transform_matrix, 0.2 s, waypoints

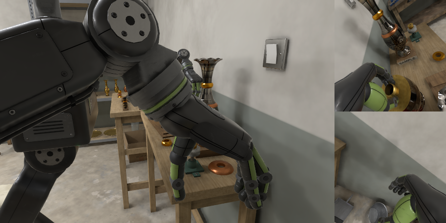R 287 -414 245, 0 0 -100, 99 -17 0, 69, tips 15 5 125, 21 89 126, 4 89 125, -12 90 122, -27 89 109. L 539 370 184, -2 -1 -100, -27 96 0, 26, tips 15 -26 124, 24 -66 125, 6 -68 125, -10 -42 56, -22 -42 51. Base. Camera 178 -633 429, 22 93 -30, 97 -23 -2
right matrix: 0.166 0.986 0.001 0.287 0.986 -0.166 0.001 -0.414 0.001 0.001 -1.000 0.245; gripper: 0.069; thumb: 0.015 0.005 0.125; index: 0.021 0.089 0.126; middle: 0.004 0.089 0.125; ring: -0.012 0.090 0.122; little: -0.027 0.089 0.109
left matrix: -0.962 -0.274 -0.017 0.539 -0.274 0.962 -0.006 0.370 0.018 -0.001 -1.000 0.184; gripper: 0.026; thumb: 0.015 -0.026 0.124; index: 0.024 -0.066 0.125; middle: 0.006 -0.068 0.125; ring: -0.010 -0.042 0.056; little: -0.022 -0.042 0.051
base: 0.000 0.000 0.000

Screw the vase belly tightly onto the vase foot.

right matrix: 0.166 0.986 0.005 0.288 0.986 -0.166 0.000 -0.414 0.001 0.005 -1.000 0.244; little: -0.028 0.091 0.108
left matrix: -0.598 -0.801 -0.014 0.540 -0.801 0.599 -0.003 0.372 0.011 0.010 -1.000 0.184; gripper: 0.049; thumb: 0.015 -0.017 0.125; index: 0.024 -0.082 0.125; middle: 0.007 -0.077 0.126; ring: -0.010 -0.040 0.063; little: -0.021 -0.039 0.056
base: 0.001 -0.001 0.000
